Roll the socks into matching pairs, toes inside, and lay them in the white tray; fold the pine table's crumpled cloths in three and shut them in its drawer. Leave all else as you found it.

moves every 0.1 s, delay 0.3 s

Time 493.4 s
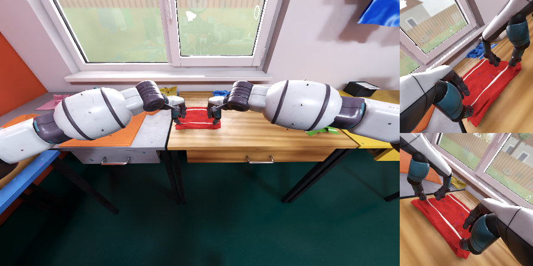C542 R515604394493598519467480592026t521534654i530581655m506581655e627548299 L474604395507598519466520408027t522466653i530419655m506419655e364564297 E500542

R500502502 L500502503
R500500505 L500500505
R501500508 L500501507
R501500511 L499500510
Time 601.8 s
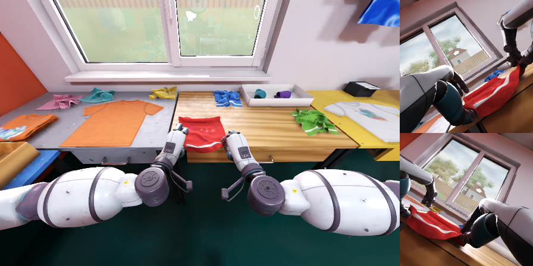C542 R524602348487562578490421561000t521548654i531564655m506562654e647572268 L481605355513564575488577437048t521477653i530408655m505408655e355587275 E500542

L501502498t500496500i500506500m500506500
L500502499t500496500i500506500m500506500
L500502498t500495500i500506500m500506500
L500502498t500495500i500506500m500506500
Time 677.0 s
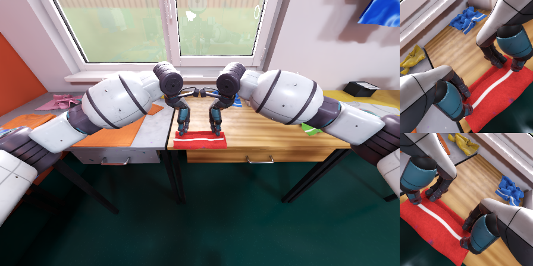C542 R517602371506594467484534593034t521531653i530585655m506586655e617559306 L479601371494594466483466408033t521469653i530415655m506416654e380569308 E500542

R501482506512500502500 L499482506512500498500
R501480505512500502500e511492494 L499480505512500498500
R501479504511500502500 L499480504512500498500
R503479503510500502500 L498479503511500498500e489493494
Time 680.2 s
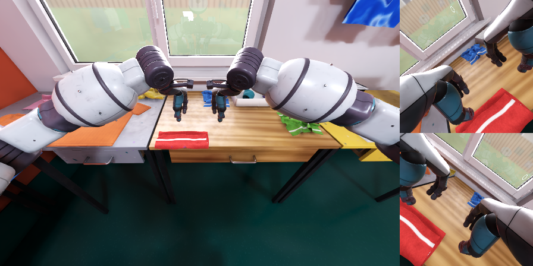C542 R518584376500600500483500599040t521527653i530588654m506588654e627554300 L478583377499600499482499402040t521472653i530412654m506412654e375564304 E500542

B500460501
B500461501
B500463500
B500464500
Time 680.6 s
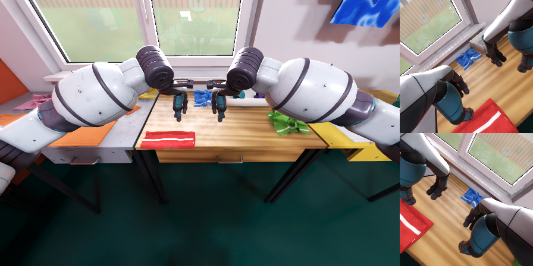C542 R518584376500600500483500599040t521527653i530588654m506588654e627554300 L478584377499600499482499402040t521472653i530412654m506412654e375564304 E500542

B500466501
B500468501
B500472500
B500475500
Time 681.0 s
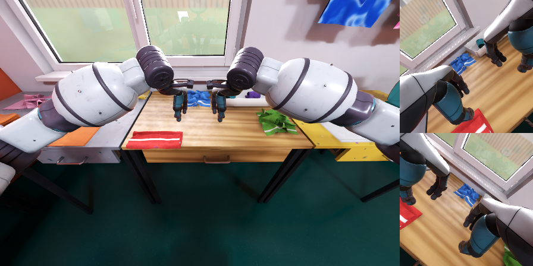C542 R518584376500600500483500599040t521527653i530588654m506588654e625554300 L478584377499600499482499402040t521472653i530412654m506412654e373564304 E500542

B500478500
B500482500
B500486500
B500490500
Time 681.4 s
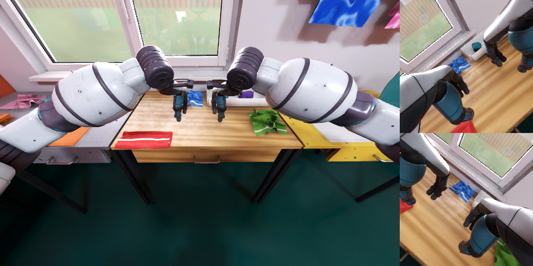C542 R518584376500600500483500599040t521527653i530588654m506588654e626554300 L478583377499600499482499402040t521472653i530412654m506412654e374564304 E500542

B500494500
hold
hold
hold
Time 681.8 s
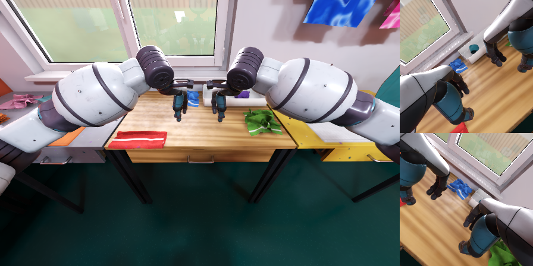C542 R518584376500600500483500599040t521527653i530588654m506588654e625554300 L478583377499600499482499402040t521472653i530412654m506412654e373564304 E500542

R496500508t500497500i500504501m500503501 L495500507500501500500t500503500i500497500m500497500
R493500516500499500500t500493500i500507501m500507501 L491500516t500506500i500494500m500493500
R487502527499498500500t500490500i500510500m500510500 L485501527499502500500t500509500i500491500m500490500
R483503534499497500500t500490500i500509500m500510500 L482503534499503500500t500510500i500490500m500490500
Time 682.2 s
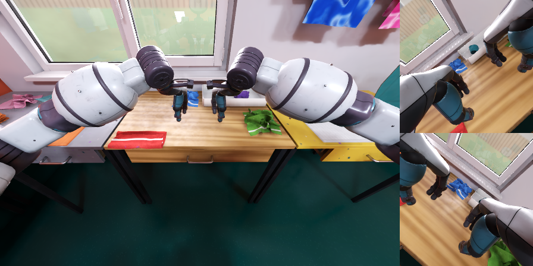C542 R518584377500600500483500599041t521527653i530588654m506589654e625555301 L478584377499600499482499402040t521473653i530412654m506412654e373564304 E500542

R480504540499497499500e471498520 L479504540499504499500
R479504543499497499500i500503500e468496521 L478505543499504499500
R478505544499496500500e465497521 L479505544500504500500
R479507544499496500500e464500520 L481506544500504500500
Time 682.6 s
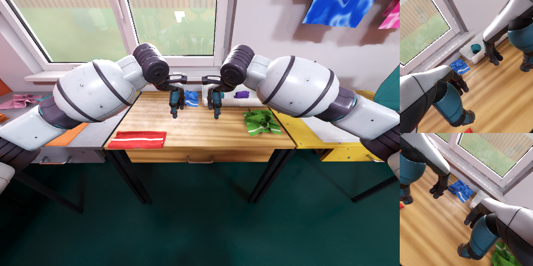C542 R512585388500600498480502598062t521517653i530599655m506600655e615555308 L472584389499600498478497402061t521482653i530401654m506401654e373563304 E500542

R479509545500497500500e462501519 L483508544500504500500
R479511544500497500500e462500517 L484512544500503500500
R479515543500496500500 L486515544500503501500
R480518542500496500500 L487518543500504501500
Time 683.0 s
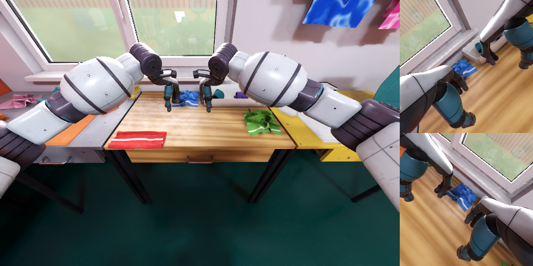C542 R503587407501600495475505597066t521515653i530601655m506601655e599554317 L463586407499600496472495404065t521485653i530399654m506399654e377562308 E500542

R481521539500497500500 L490520539500504501500e521499513
R483520534500498500500 L491520535500503501500
R486516526500498500500 L494516527500502500500
R491511519501498500500 L496511519
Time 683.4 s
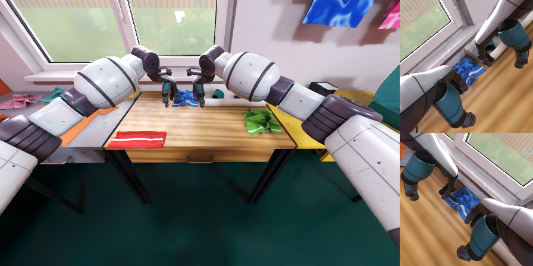C542 R495593425502600493470507595066t521515653i530601655m506601655e582555324 L458593426498600494467494406065t521485653i530399654m506399654e386562313 E500542

R496506510 L499506510
L500502503501500501500
hold
hold
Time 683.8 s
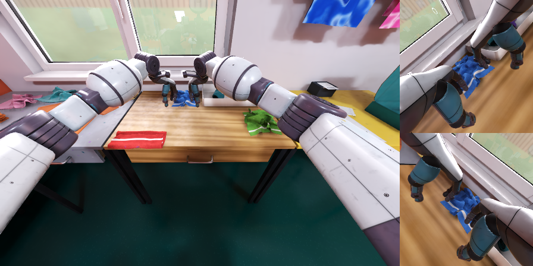C542 R490599435502600493467508594066t521515653i530601655m506601655e571555326 L455599436498600493465493407065t521485653i530399654m506399654e393562317 E500542

hold
hold
hold
R500500501
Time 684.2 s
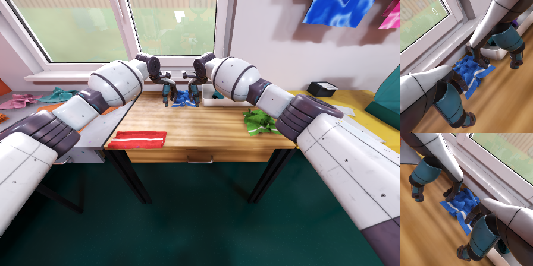C542 R490599435502600493467507594066t521515653i530601655m506601655e571555326 L455599436497600493465493407065t521485653i530399654m506399654e392562317 E500542

hold
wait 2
R500502503 L501501503
R499504507 L503503507
R499507510 L505507510
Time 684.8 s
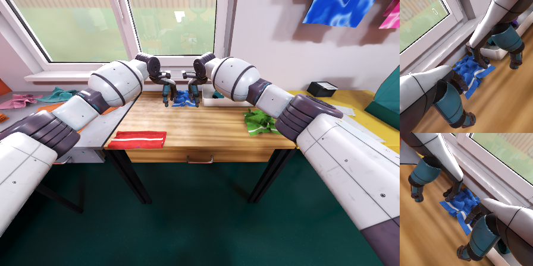C542 R490599435502600494467507594066t521515653i530601655m506601655e571555326 L455599436497600493465493407065t521485653i530399654m506399654e392562317 E500542

R499509511 L506510511
R499512509 L504513509
R498513506 L503513507
R499512503e496501501 L501512503
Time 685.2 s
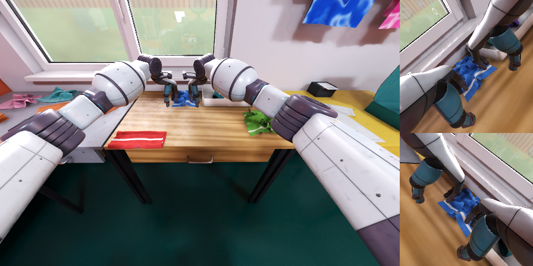C542 R489602439502600493467507594066t521515653i530601655m506601655e567556327 L457602440497600493465493407065t521485653i530399654m506399654e397562319 E500542

R499509501 L500509502
R500505500 L500505500
R500502500 L501502500
hold
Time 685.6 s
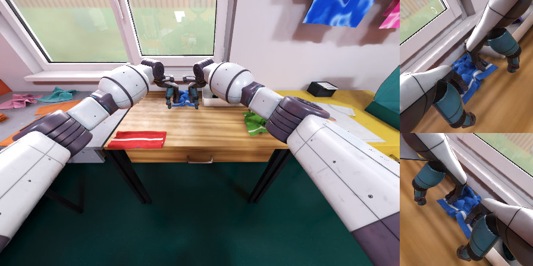C542 R489607441502600493467507594066t521515653i530601655m506601655e565557327 L458606442497600493465493407065t521485653i530399654m506399654e399564319 E500542

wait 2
Lm500499500
R500501500 L500501500
Lm500499501
R500502500 L500501500
L500501500
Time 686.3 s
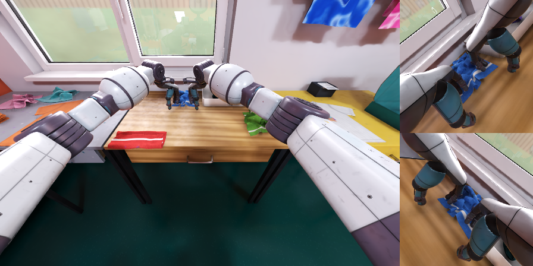C542 R489607441502600494467507594066t521515653i530601655m506601655e565557327 L458607442497600494465493407066t521485653i530399654m506399654e399564319 E500542

L500502500
R500501500
L500502500
R500502500 Lm500500499
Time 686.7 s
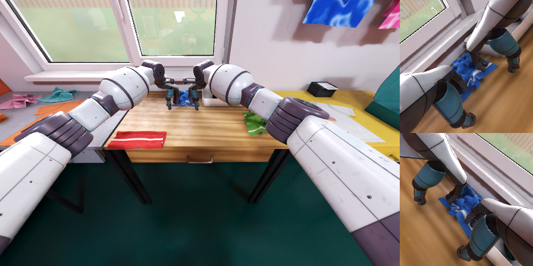C542 R489608441502600494467507594066t521515653i530601655m506601655e564557327 L458607442497600494465493407066t521485653i530399654m506398655e399565319 E500542

hold
hold
hold
hold
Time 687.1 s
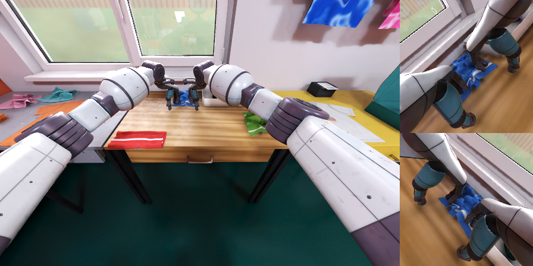C542 R489608441502600494467507594066t521515653i530601655m506601655e564558327 L458608442497600494465493407066t521485653i530399654m506398654e399565319 E500542

R501501498 L500501497
R502501494 L500501494m501501500
R503501489 L500501490m501501501
R504501486499501499500 L500501486
R506501483 L500501482499499500500
R507501480499501500500 L500502480
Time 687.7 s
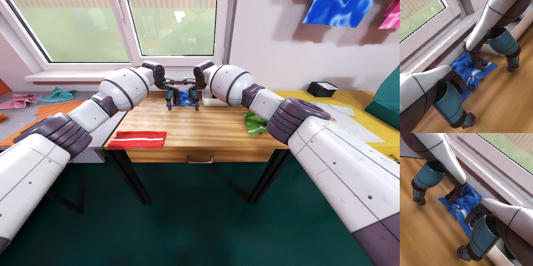C542 R489608439502600494467506594066t521515653i530601655m506602655e568559326 L458608440497600494465493407066t521485653i530399654m506398654e397566318 E500542

R508501480499501500500 L499502479499499500500m499500500
R508501480499501500500 L500502478499499500500
R508501480499502500500m501499500 L500502479499498499500
R508501480m501499499 L500502479m500501500
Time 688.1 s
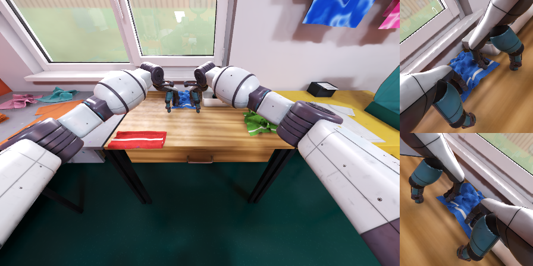C542 R492608432502600494468507595066t521515653i530601655m506602655e577561324 L458608433497600494466493406066t521485653i530399654m507399655e390568314 E500542

R509501480499501500500 L501502479499499500500
R509501480499501500500 L501502479499499500500
R510501481499502500500 L502502480499498500500
R510501481m499501501 L502501480
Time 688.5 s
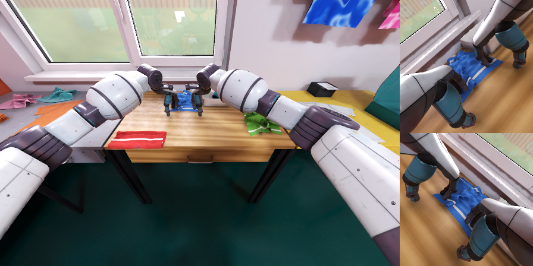C542 R495609423502600494470507595066t521515653i530601655m506601654e586563321 L458608424498600494468494405066t521485653i530399654m506399654e383571309 E500542

R510501481499502500500 L503501480499498500500
R510501481 L504502480
R511501481499502499500 L504502480499498500500
R512501481 L504501480
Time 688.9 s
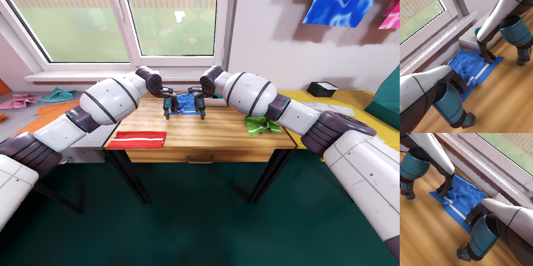C542 R499609416502600494472507596066t521515653i530601655m506601654e592564318 L458608416498600494470494405066t521485653i530399654m506399654e379572306 E500542

R510501482499502500500m500499500 L505502482498498500500
R510501484 L504502484
R508501487499501500500 L504502487499499500500
R507501491i500499499 L503502490499499500500
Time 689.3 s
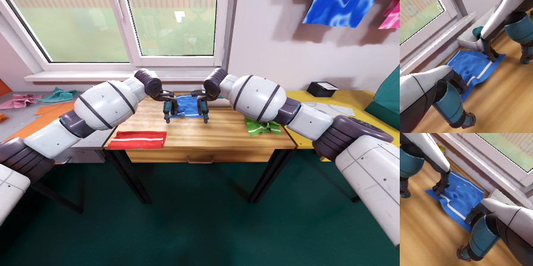C542 R504609407502600494475507597066t521515653i530601655m506602655e602566313 L460608407498600494473494404066t521485653i530399654m506399654e375574302 E500542

R503502495 L502502494m501500500
hold
R501501500
Ri500501501
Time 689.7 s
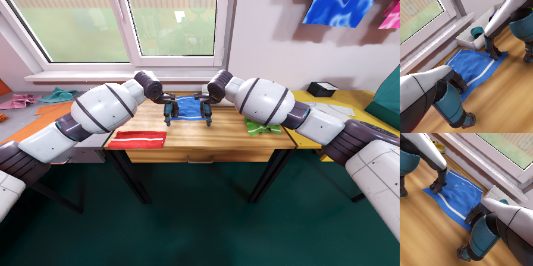C542 R507609402502600493477507597066t521515653i530601654m506601655e605567311 L461608402498600494474494404065t521485653i530399654m506399654e373575301 E500542

hold
Lm500500501
R500501498500501500500 L501502498
R501501494 L501502494
R502501489 L502502489499499500500m499500500
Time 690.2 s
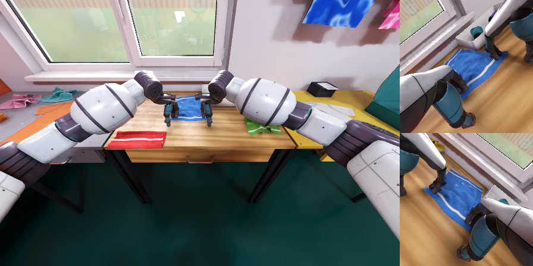C542 R507609401502600493476507597066t521515653i530601655m506601655e606567311 L461608401498600493474493404066t521485653i530399654m506399654e373575301 E500542

R502501485499501500500 L503502484
R502501481i500499500 L504502481499499500500
R503501478 L504502478
R504501477500501500500 L505502477499499500500
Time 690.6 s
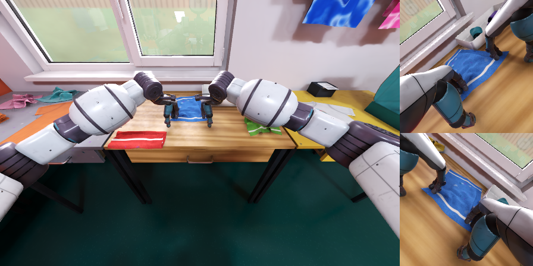C542 R508609398502600493477507597066t521515653i530602655m506601655e608568309 L462608398498600494475493403066t521485653i530399654m506398655e371576299 E500542

R504501477 L505502477
R504501478499501500500 L505502477499499500500m501500500
R504501478499501499500 L505502477499499500500
R504501477499501499500 L506502477
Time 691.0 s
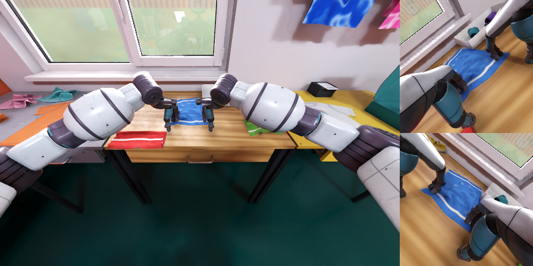C542 R509609390501600494479507597066t521515653i530602655m506601655e612569307 L463608390499600494476494403066t521485653i530399654m505398654e369577297 E500542

R504502477499501500500i500499500 L505502478498499500500m500501501
R505502477499501500500 L506502478
R505502478499501500500 L506502477499499500500
R505502478 L506502477
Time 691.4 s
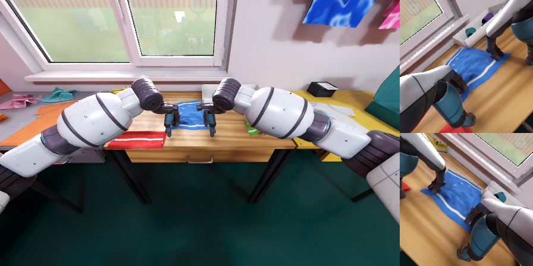C542 R510609379502600494480507598066t521515653i530602655m506601655e618571302 L465608379499600494478494403066t521485653i530399654m506398654e366578293 E500542

R505501477499501500500i499498499 L507502477499499500500
R506502477 L507502478
R506501478499501499500 L507502478
R506501478 L507502478498499500500
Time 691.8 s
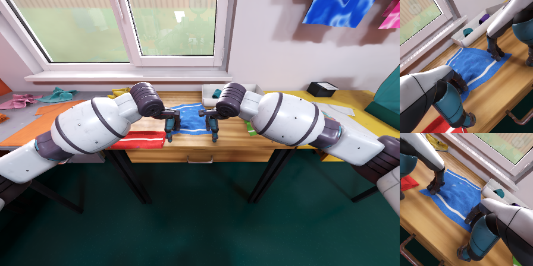C542 R512609370501600494482506598066t521515653i530601655m506601655e622572298 L467608370499600494479494402066t521485653i530399654m506399655e364580291 E500542

R506501478i501501501 L507502478
R506501478499501500500m500501500 L508502478m500501500
R506501478i501501501 L508502478
R507502479 L508502479499499500500
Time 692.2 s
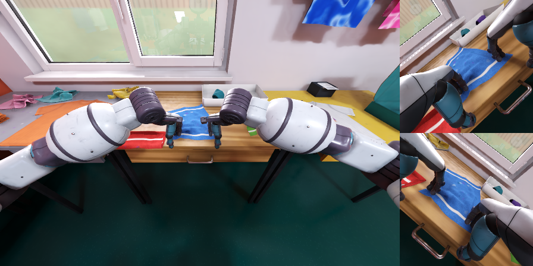C542 R515609361502600494483506598065t521515653i529600654m506601654e625572295 L470608362499600494480494402066t521485653i530399654m506399655e363581289 E500542

R506502481 L507502481
R505501485m500499500 L506502485m501501500
R504502489499501500500 L504502489
R502502494 L502502494
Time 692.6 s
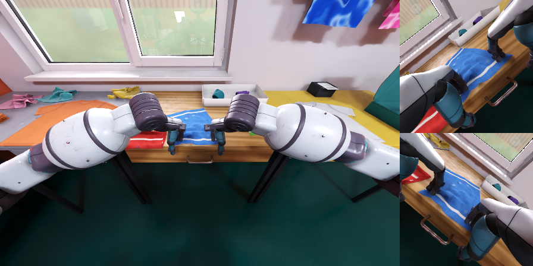C542 R517609351501600494484506598067t521515653i530602655m506602654e631573290 L473608352499600494482494402066t521485653i530399654m506399655e364583288 E500542

R501501497i499498499
L501502500
L501501500m499500500
hold
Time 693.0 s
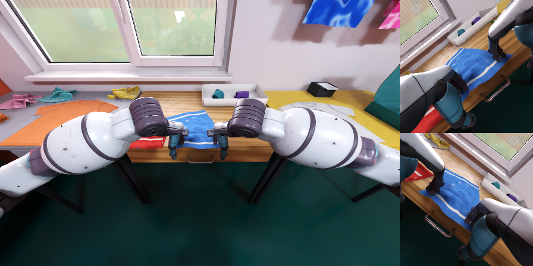C542 R519609347501600494485506599067t521515653i530602655m506601655e632573288 L474608348499600494482493402065t521485653i530399654m506399654e364583288 E500542

hold
hold
Ri500500501
R499499501 L500499501500500500500
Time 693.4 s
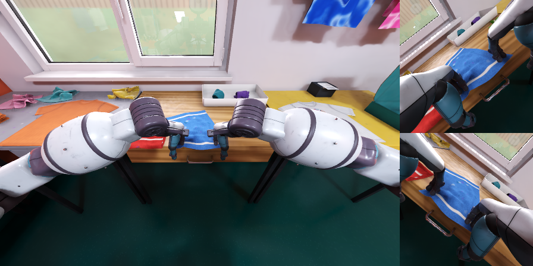C542 R519609347501600493484507599065t521515653i529600654m506601654e632573288 L475608347499600493482493402066t521485653i530399654m506399654e364583288 E500542

R499494502502499500500i501501501m500501500 L500495501502500500500
R499493504503499500500 L501493502503500500500
R500495505504500501500 L501495504504500500500
R501499507505500501500 L501499507505500499500
R502502509505500501500i500500499 L501502510505500499500
R502502508504500500500 L500502509504500499500
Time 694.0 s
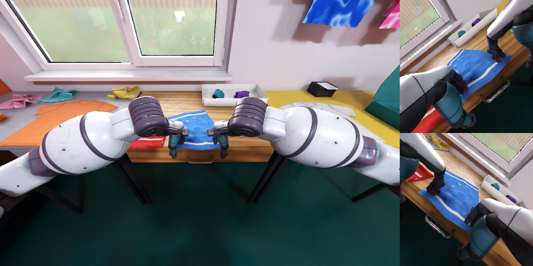C542 R519607348501600496484504599066t521515653i530601655m506602654e632573288 L475606348499600496482496402065t521485653i530399654m505399654e364583288 E500542

R501501504502500500500
Rm500499500
hold
hold
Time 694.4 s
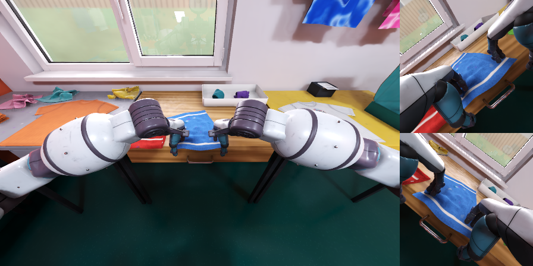C542 R519608351500600502484498599066t521515653i530601654m506602654e633574287 L475607352501600502481502402065t521485653i530399654m505399654e363584287 E500542

hold
L500497502499500501500
R500500500499500500500 L499494505498500501500
R500500501498500500500 L498491509497500500500
R500501501498500500500 L497491512496500500500
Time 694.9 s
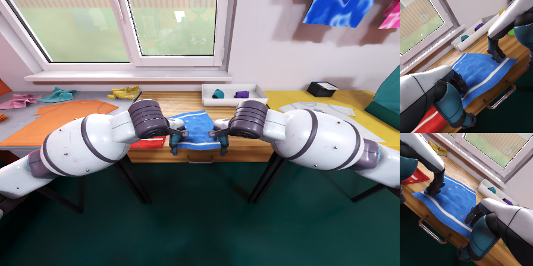C542 R519608351500600503484498599066t521515653i530601654m506601654e633574287 L475606352500600502482502402065t521485653i530399654m505399654e364584288 E500542

R500501501498500500500 L496493516495500501500
R500500501497500499500 L496497518496500501500e505492509
R500500501497500499500 L495500520497500501500e504493507
R499501501498500500500 L495502520498500500500e503496505
